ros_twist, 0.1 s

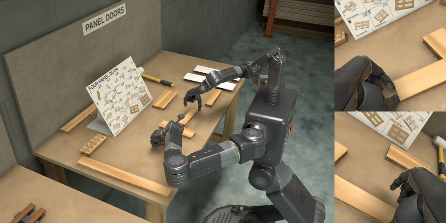R 452 -191 65, 0 10 -99, 100 -8 -1, 52, tips 15 -1 124, 15 87 125, 6 43 74, -10 40 66, -22 39 60. L 477 130 17, -2 -30 -95, -100 7 0, 4, tips 15 -33 124, 16 -60 125, 6 -44 74, -10 -40 66, -22 -39 59. Base. Camera -106 1271 1100, 36 -74 -57, -89 -45 1

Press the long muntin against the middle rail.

right_twist: {linear: {x: -0.014, y: -0.171, z: -0.029}, angular: {x: 0.49, y: -0.04, z: -0.01}}
right_gripper: {position: 0.036}
right_thumb: {thumb_x: 0.000, thumb_y: 0.032, thumb_z: 0.001}
right_index: {index_x: 0.001, index_y: -0.044, index_z: 0.000}
right_middle: {middle_x: 0.000, middle_y: 0.000, middle_z: 0.000}
right_ring: {ring_x: 0.000, ring_y: 0.000, ring_z: 0.000}
right_little: {little_x: 0.000, little_y: 0.000, little_z: 0.000}
left_twist: {linear: {x: -0.001, y: -0.004, z: 0.001}, angular: {x: 0.00, y: 0.00, z: 0.00}}
left_gripper: {position: 0.004}
left_thumb: {thumb_x: 0.000, thumb_y: 0.000, thumb_z: 0.000}
left_index: {index_x: 0.000, index_y: 0.000, index_z: 0.000}
left_middle: {middle_x: 0.000, middle_y: 0.000, middle_z: 0.000}
left_ring: {ring_x: 0.000, ring_y: 0.000, ring_z: 0.000}
left_little: {little_x: 0.000, little_y: 0.000, little_z: 0.000}
cmd_vel: {linear: {x: 0.000, y: 0.000}, angular: {z: 0.00}}
